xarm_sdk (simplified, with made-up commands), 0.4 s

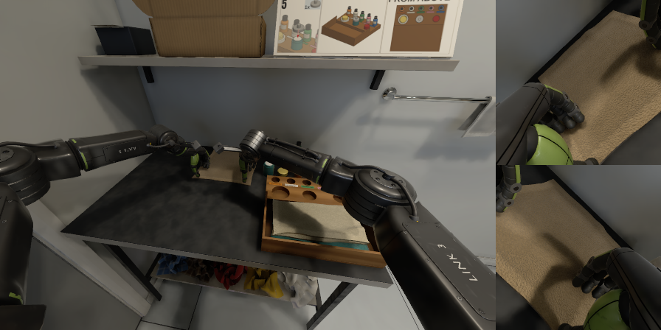R 619 102 30, 0 6 -100, 98 21 2, 47, tips 15 16 125, 21 78 126, 4 78 125, -12 78 122, -27 80 109. L 625 278 29, 0 -8 -100, -97 23 -2, 46, tips 15 -16 124, 21 -77 125, 4 -77 125, -12 -78 122, -27 -80 109. Base. Head 8 35. Camera 110 15 444, 81 11 -58, 14 -99 0
right.set_servo_cartesian([619.4, 102.0, 30.0, 179.1, -3.0, 102.2])
right.set_gripper_position(415)
right.move_thumb(14.9, 15.9, 124.7)
right.move_index(21.1, 77.6, 125.5)
right.move_middle(4.0, 77.8, 125.1)
right.move_ring(-12.2, 77.7, 121.8)
right.move_little(-27.2, 79.9, 109.2)
left.set_servo_cartesian([624.7, 277.6, 28.9, -178.8, -4.2, -103.6])
left.set_gripper_position(405)
left.move_thumb(15.0, -16.4, 124.4)
left.move_index(20.8, -76.9, 125.4)
left.move_middle(4.1, -77.4, 125.2)
left.move_ring(-12.4, -78.4, 121.8)
left.move_little(-27.4, -80.1, 109.1)
base.move(0.0, 0.0, 0.0)
head.move(8.0, 35.4)

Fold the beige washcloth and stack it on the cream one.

right.set_servo_cartesian([620.8, 103.1, 21.9, 179.0, -3.0, 102.2])
right.set_gripper_position(416)
right.move_thumb(14.8, 15.9, 124.7)
right.move_index(20.9, 78.3, 124.7)
right.move_middle(3.8, 77.4, 125.5)
right.move_ring(-12.2, 77.7, 121.7)
right.move_little(-27.5, 79.3, 109.6)
left.set_servo_cartesian([625.8, 277.6, 21.7, -178.7, -4.2, -103.6])
left.set_gripper_position(406)
left.move_thumb(15.1, -15.9, 124.1)
left.move_index(20.8, -77.1, 125.4)
left.move_middle(4.1, -77.2, 125.2)
left.move_ring(-12.4, -78.2, 121.8)
left.move_little(-27.4, -80.2, 109.1)
head.move(8.0, 35.6)
